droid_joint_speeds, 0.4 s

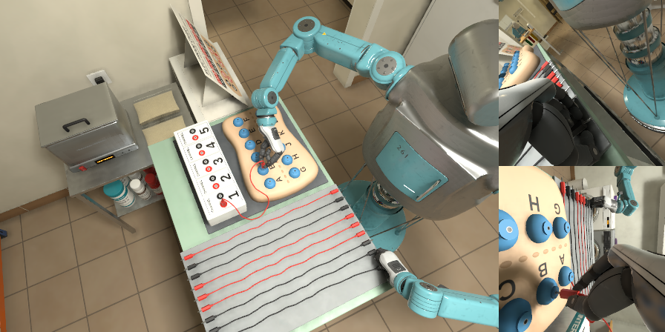R joints 61 80 -65 110 120 -41 -104, 478 -298 964, 61 12 -78, -17 98 2, 0, tips 16 36 124, 17 56 126, 7 45 63. L joints 31 49 -36 115 86 -83 -63, 347 190 854, 0 1 -100, 28 96 1, 12, tips 17 -28 107, 17 -66 107, 7 -44 74. Torso joints 304. Base. Camera 757 87 1896, -22 -39 -89, -83 56 -3

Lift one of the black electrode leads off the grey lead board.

[0.03, 0.00, -0.18, -0.07, 0.18, 0.10, -0.25, 1.00, 0.002, 0.003, -0.003, 0.003, -0.005, -0.003, 0.000, 0.000, 0.000, 0.01, -0.01, 0.00, -0.01, 0.00, -0.01, 0.00, 0.87, 0.000, 0.000, 0.000, -0.001, -0.003, 0.003, 0.000, 0.000, 0.000, -0.001, 0.000, 0.000, 0.000]
